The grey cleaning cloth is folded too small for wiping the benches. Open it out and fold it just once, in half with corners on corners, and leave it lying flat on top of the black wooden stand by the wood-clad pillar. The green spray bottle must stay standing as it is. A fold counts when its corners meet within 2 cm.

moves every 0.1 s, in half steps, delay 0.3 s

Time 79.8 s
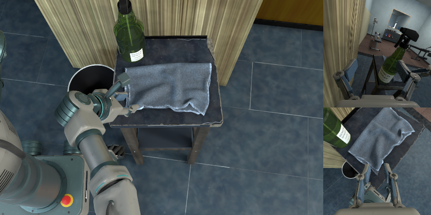C571 R475719332544582538566500425035e481653241 L452689411598507482485473405096e340723382

R506538507
R505536505
R502530501e502518506
R500518500e501510504
R498508499e500506506
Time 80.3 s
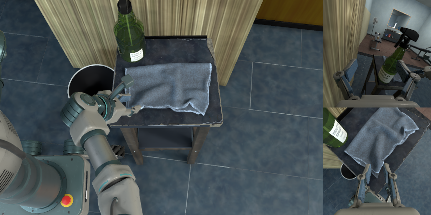C571 R476726333543582537566500425032e482657242 L452689411598507482485473405096e340723382

hold
hold
R499496496500500500491
hold
hold
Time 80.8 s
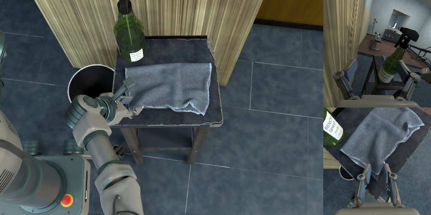C571 R476730333543582538566500425032e482660243 L452689411598507482485473405096e340723382

hold
R498498499500500500490
R498496499
R498496499500500500496
hold
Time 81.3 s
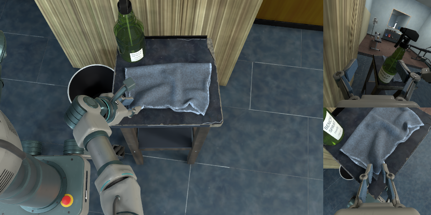C571 R476730333543582538566500425021e482659243 L452689411598507482485473405096e340723382

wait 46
R499496498500500500494
hold
hold
R498496499
R498496499502500499495
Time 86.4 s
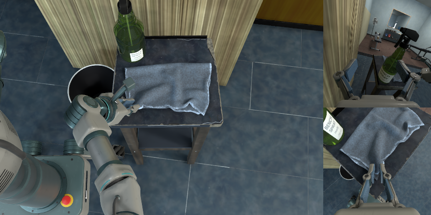C571 R476730333543582537566500425009e482659243 L452689411598507482485473405096e340723382

hold
R499498498500500500500
hold
R498496499
R498494499
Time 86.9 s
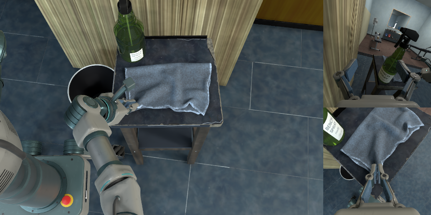C571 R476730333543582538566500425001e482659243 L452689411598507482485473405096e340723382

R495492497
R491490496
R486492494
R481496493
R479502493
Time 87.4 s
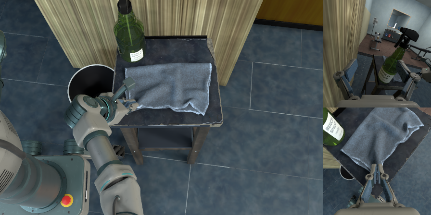C571 R476729333543582538566500425001e482659243 L452689411598507482485473405096e340723382

R484504494
R488504495
hold
hold
R498498499
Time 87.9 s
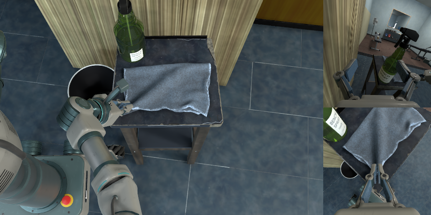C571 R472729332543582538566500425001e482660243 L452689411598507482485473405096e340723382

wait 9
R498496499500500500510
R498496499500500500506
R499494498500500500514
R499494498
R497486497500500500519
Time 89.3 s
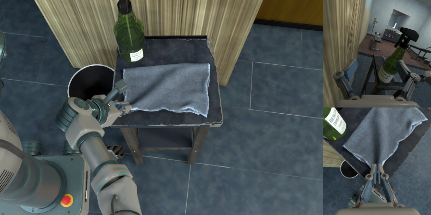C571 R472730332543582538566500425004e482660243 L452689411598507482485473405096e340723382

R494476493
R500468492500496500500e500476485
R512464490502488499500e500470471
R528468490502480499500
R545476491500472500500
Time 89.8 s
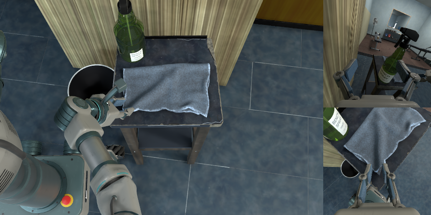C571 R471727331543582537566500425026e482658243 L452689411598507482485473405096e340723382

R558484492500466500500
R562488493500464500500
R562488493500464500500
R562486493500464500500
R562486491500464500500
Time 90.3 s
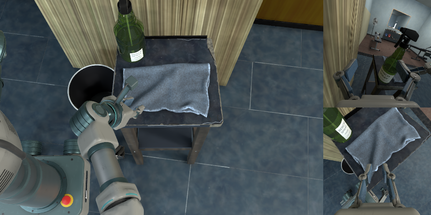C571 R480721330535582546580500440027e482653231 L452689411598507482485473405096e340723382

R562490493502464499500
R561494495502464499500
R560500498500462500500
R560504498500462500500
R558508500499464498500
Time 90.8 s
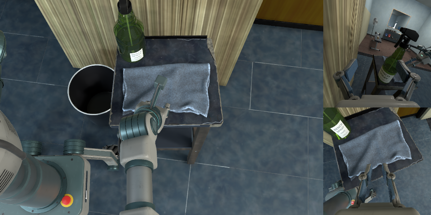C571 R498718328517582554595500469027e482653221 L452689411598507482485473405096e340723382

R558508500501464498500
R556508501501464498500
R556508499499464498500
R554506499499464498500
R546504500500470500500
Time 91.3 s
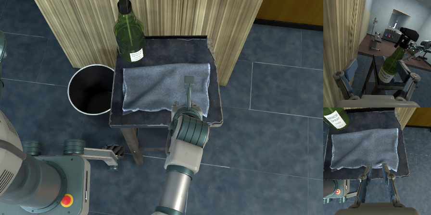C571 R515720328498582557600500503027e483666224 L452689411598507482485473405096e340723382

R533502499500480500500
R518500499501488498500
hold
hold
hold
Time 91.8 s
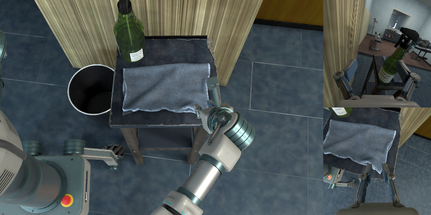C571 R528722328481582554595501531027e482674241 L452689411598507482485473405096e340723382

hold
R498512499
R498528501
R496536501
R498534499
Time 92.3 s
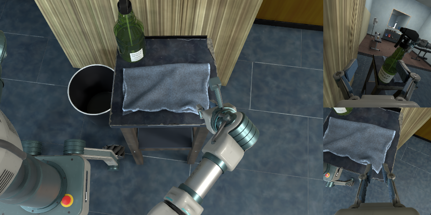C571 R529723328481582554594500533027e482674242 L452689411598507482485473405096e340723382

R498524499
R498514499
hold
hold
hold
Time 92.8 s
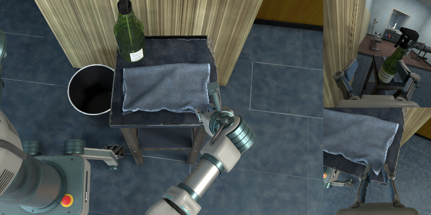C571 R529731329481582554594500533027e481679244 L452689411598507482485473405096e340723382

R497498497
R499496496498500501490
R497494497
R496494499500500500490
R496496501502500499491
R497496503502500499492
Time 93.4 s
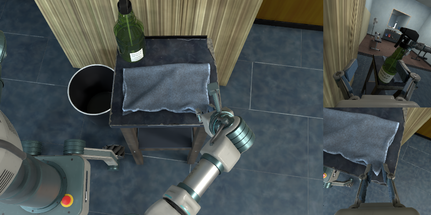C571 R529732329481582554594501533021e481679244 L452689411598507482485473405096e340723382

hold
R496496501499500498495
R496492501
R492488502500500500500
R484476511
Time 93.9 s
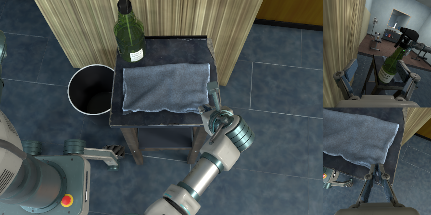C571 R529732329481582554594500533004e481679245 L452689411598507482485473405096e340723382

R477464521
R470460535
R471468544
R481490536
R495510520
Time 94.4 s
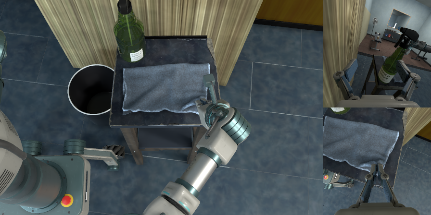C571 R526726333481582554594500533003e482677244 L452689411598507482485473405096e340723382

R507522494
R511524472
R514518461
R513512463
R511506472
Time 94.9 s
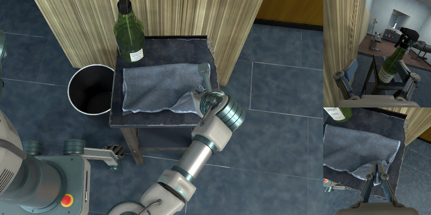C571 R524728339481582554594500533003e480676250 L452689411598507482485473405096e340723382

R505504480
R501500489
R498498494
hold
hold
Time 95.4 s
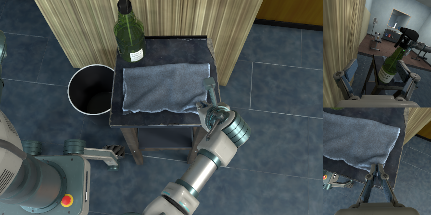C571 R527731332481582554594500533003e481679245 L452689411598507482485473405096e340723382

R498496499
R498496499500500500510
R498496499500500500505
R498494499500500500512
R497492497
R496488495500500500519
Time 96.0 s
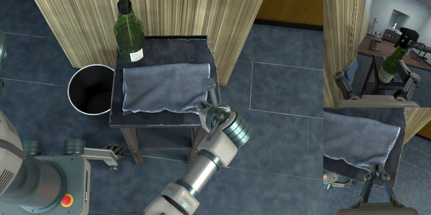C571 R527731331481582554594500533009e481679245 L452689411598507482485473405096e340723382

R499476490
R498462484
R493446469
R487434452
R479428439e506458426
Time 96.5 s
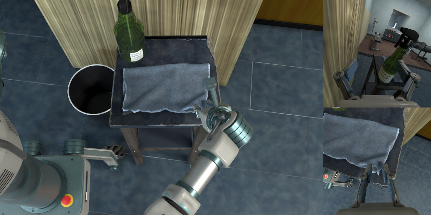C571 R527728330481582554594500533027e481677244 L452689411598507482485473405096e340723382

R473432435
R479446446
R486464464
R491482484
R495492495
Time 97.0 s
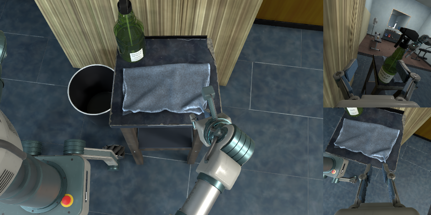C571 R523711317482582554595499533027e483668226 L452689411598506482485473405096e340723382

hold
hold
hold
hold
hold
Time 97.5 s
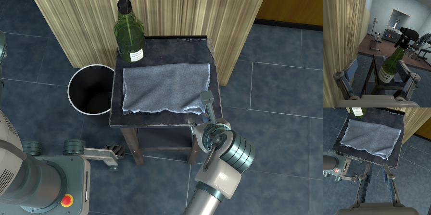C571 R522708314481582554594500533027e483666221 L452689411598507482485473405096e340723382

hold
hold
hold
hold
hold
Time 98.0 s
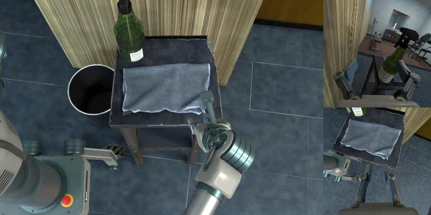C571 R522708314481582554594500533027e483666221 L452689411598507482485473405096e340723382

hold
hold
hold
hold
hold
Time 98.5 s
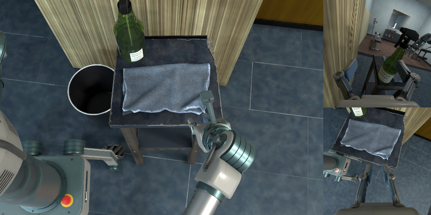C571 R522708314481582554594500533027e483666221 L452689411598507482485473405096e340723382

done
